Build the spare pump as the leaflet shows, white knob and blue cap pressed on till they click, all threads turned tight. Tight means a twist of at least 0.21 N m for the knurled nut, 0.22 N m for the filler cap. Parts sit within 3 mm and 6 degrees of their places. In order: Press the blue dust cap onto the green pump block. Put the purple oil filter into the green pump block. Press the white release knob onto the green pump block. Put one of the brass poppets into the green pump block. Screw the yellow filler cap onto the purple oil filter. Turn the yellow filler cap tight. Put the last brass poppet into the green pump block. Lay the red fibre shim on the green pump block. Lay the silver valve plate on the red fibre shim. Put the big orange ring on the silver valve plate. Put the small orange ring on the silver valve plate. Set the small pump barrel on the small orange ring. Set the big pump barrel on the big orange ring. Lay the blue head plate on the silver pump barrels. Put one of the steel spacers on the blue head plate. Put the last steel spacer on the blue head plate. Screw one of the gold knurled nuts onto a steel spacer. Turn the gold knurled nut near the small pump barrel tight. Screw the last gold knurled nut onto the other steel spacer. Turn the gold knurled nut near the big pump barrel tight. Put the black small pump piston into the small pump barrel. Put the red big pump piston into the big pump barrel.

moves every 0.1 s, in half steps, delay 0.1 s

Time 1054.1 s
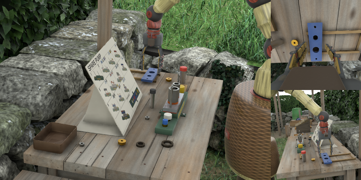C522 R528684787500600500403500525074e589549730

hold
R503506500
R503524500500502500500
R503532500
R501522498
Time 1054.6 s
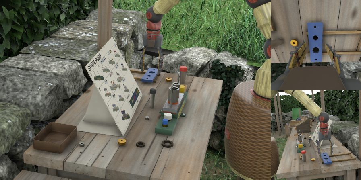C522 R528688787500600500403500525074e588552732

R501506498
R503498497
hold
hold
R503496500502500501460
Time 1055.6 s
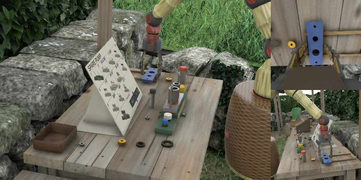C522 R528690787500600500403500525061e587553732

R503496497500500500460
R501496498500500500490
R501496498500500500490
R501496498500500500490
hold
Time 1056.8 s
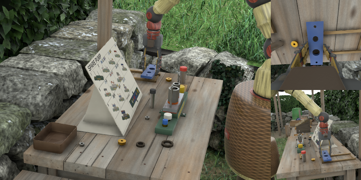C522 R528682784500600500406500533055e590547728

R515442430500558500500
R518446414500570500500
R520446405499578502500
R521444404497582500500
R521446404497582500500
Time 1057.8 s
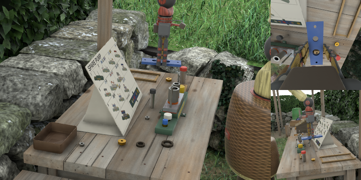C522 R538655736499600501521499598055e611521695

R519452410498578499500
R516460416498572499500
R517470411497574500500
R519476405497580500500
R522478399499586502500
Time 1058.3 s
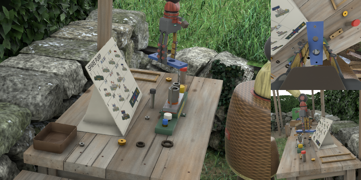C522 R543646712500600501581499558055e623515683

R521478397499586502500
R522478402497582500500
R519480413497576500500
R514492429497562500500
R510504446497546500500
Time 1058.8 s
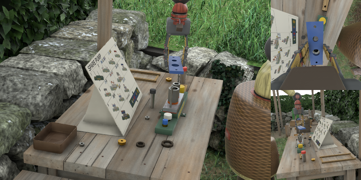C522 R549642687500600501599500490055e633513675

R508522465497530500500
R505530481499518502500
R503520493499508502500
hold
hold
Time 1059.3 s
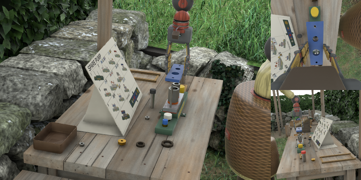C522 R549648682500600500597500474055e631513675

hold
R502496501
hold
R502498504
R502496504
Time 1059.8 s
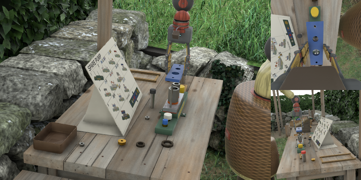C522 R549648682500600500597500474055e631514675

hold
hold
hold
R502504501
R502512501
R503516500
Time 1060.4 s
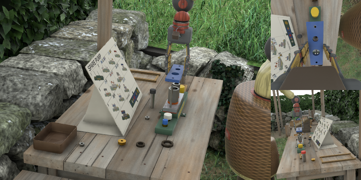C522 R549650682500600500597500474055e630514675

R503514500
R502512501
R502510501
R500508500
R498508499
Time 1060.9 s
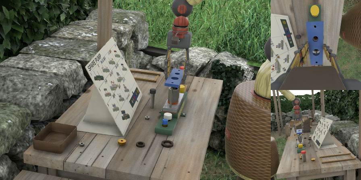C522 R549654682500600500597500474055e627515675

R497508500
R500508500
R503502500
R507500501
R512500502
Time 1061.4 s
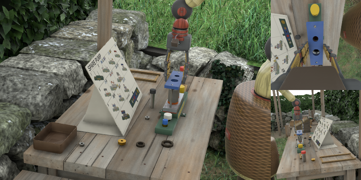C522 R549656682499600500597500474055e626515675

R513500503
R509500505
R505498504
R503500503
R500502500
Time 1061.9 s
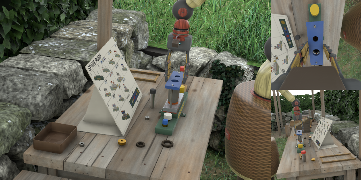C522 R550657682499600500597501474055e626515675

R500502500
hold
hold
hold
R503502500
R502508501
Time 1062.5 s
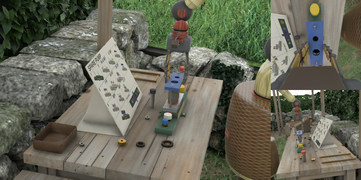C522 R550658682500600500597500474055e625516675

R502512501
R502510501
R503508500
R503504500
R502500501
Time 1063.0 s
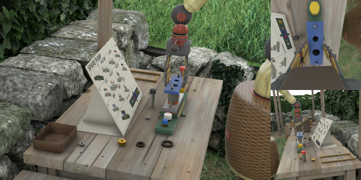C522 R549662682500600500597500474055e622517676

R502498501
hold
hold
R502500501500500500514
hold
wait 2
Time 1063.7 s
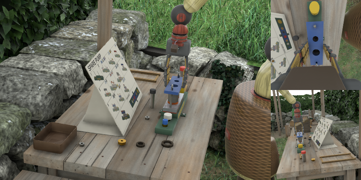C522 R549662682500600500597500474055e622517676

hold
hold
hold
hold
hold
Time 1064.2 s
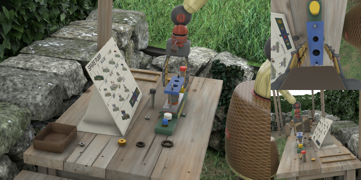C522 R549662682500600500597500474070e622517676

hold
R502470501
R500444500500498500469
R489430494500488500500
R476438486500476500500
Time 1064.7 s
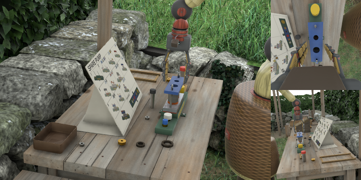C522 R549653682500600500598500478070e627515675

R459458477500464500500
R451484471500456500500
R442510466500448500500
R436526464500442500500
R435534463500440500500
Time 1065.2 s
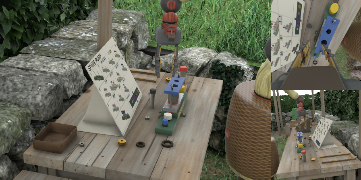C522 R534651673500600500598500521039e617517673

R439536464499442502500
R453542472499454502500
R470550483499470502500
R488566493499486502500
R498582499
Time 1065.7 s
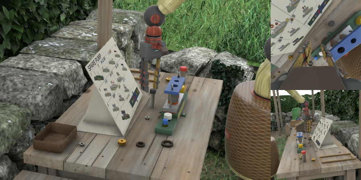C522 R523664666501600500584499554039e600524671

R502590501
R502588501
R503572503
R503550503
R503524503
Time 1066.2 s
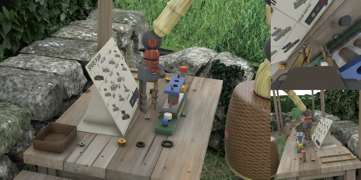C522 R523686666501600500584499554039e588534670

hold
hold
Re490496500
hold
R502508501
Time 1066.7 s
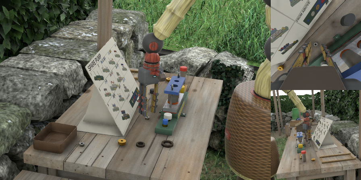C522 R523686667500600500584500554039e587534670

R502526501500498500500
R500532503
R500522503
R502508501499500502500
hold
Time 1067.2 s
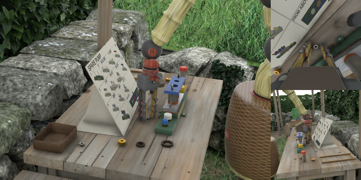C522 R522693667500600500584500555039e583538670

hold
hold
R502498501500500500462
hold
hold
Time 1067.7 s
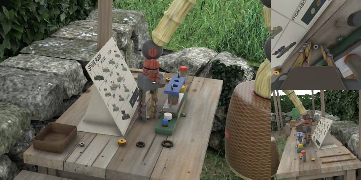C522 R522693667500600500584500555039e583538670

hold
hold
hold
hold
hold
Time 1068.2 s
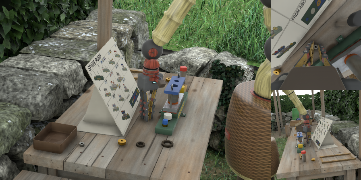C522 R523693667500600500584500555016e583538670

hold
hold
hold
hold
R502470501
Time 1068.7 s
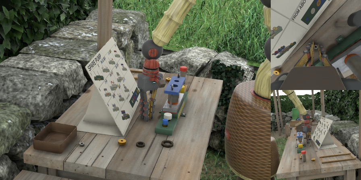C522 R523693667500600500584500555015e583538670

R503442503
R503414503
R503400503
R502390501
R504394501500504497500
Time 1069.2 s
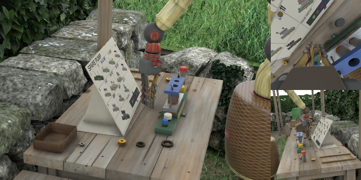C522 R523671667499600500584501555015e597526671

R516404500500518497500
R531416497501534498500
R548424495500550500500
R561430495500560500500
R561438495498562499500
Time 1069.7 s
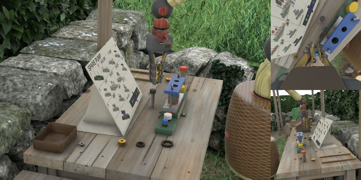C522 R532649665499600500597501522015e617516671

R557448497498560499500
R548474498498554499500
R541500497500544497500
R530522498500530497500
R518530499500518500500
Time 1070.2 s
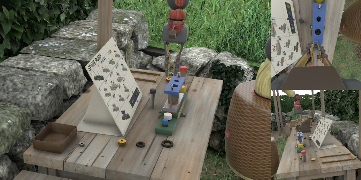C522 R544645664500600500598500478015e628513671

R510522500500510500500
R504506501
hold
hold
hold
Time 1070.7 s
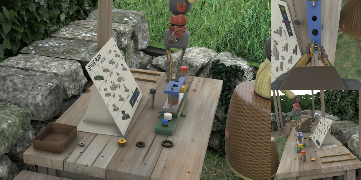C522 R545648664500600500597500474015e627514671

hold
R500506503
R500514503
R502518501
R503516503
R503514503
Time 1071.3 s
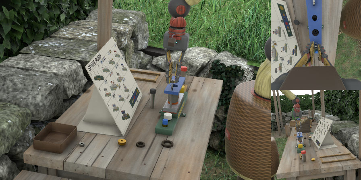C522 R545651664500600500597500474015e624515671

R503512503
R503508503
R502506501
R502502501
hold
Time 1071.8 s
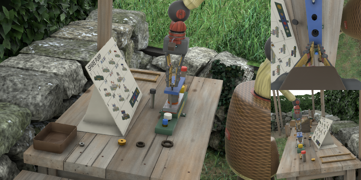C522 R545655664500600500597500474015e623516671

hold
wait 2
R500498503
R497500503
R497504503
R499506502
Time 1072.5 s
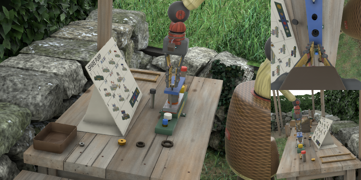C522 R545655664501600500597499474015e622516671

R504504501
R508502499
R511502499
hold
hold
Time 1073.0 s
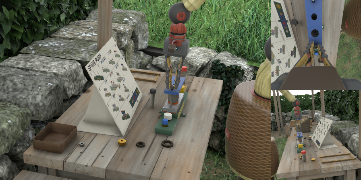C522 R545656664499600500597501474015e623516671

R504500501
R502504501
R502506501
R502508501
R502508501499500502516
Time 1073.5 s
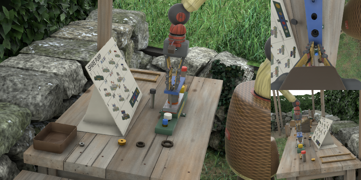C522 R545658664500600500597500474015e621516671

hold
hold
hold
hold
hold
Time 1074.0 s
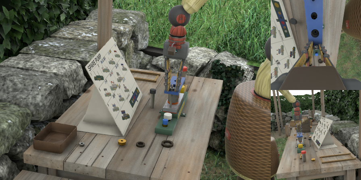C522 R545659664499600500597500474031e621517671

hold
hold
R503470503
R500444500500500500507
R492428491
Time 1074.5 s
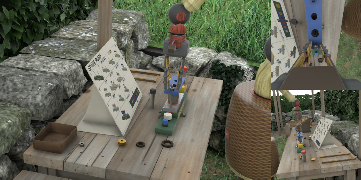C522 R545653664499600500597501474031e625515671

R482432478
R466450462
R454474448
R445500438
R437516432
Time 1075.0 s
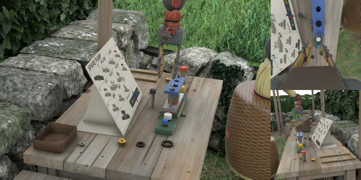C522 R535643652500600500597500474038e620515668

R434524429
R432524428
R430524431
R429524432
R426526436
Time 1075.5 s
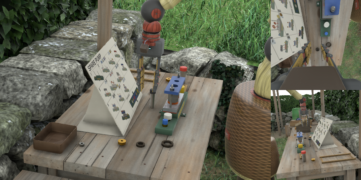C522 R516650632501600501597500474038e600524658

R422526437
R419524441
R420524443
R420526449
R418528455
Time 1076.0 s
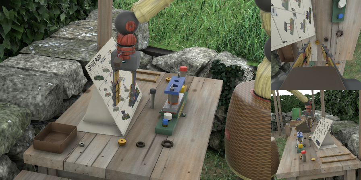C522 R494658616501600501597499474038e580538648

R424538464
R429550471
R431562478
R430568482
R430570488
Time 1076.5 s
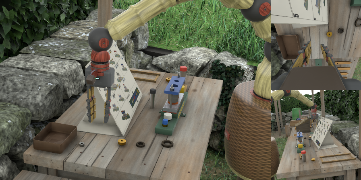C522 R474673607501600500597499474038e563558641

R437566493
R456554498
R476540501
R492520504
R501504506499500502500
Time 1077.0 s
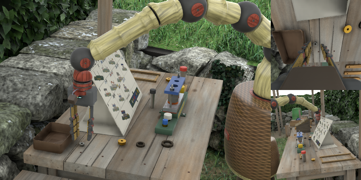C522 R463686605500600500597500474038e554574639

hold
hold
R500508503
R500518503
R502522501
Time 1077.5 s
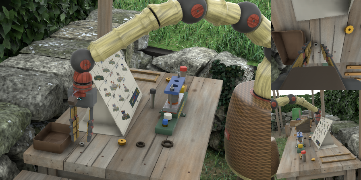C522 R463689606500600500597500474038e553575639

R502518501
R503512503
R503508503
R503502503
hold
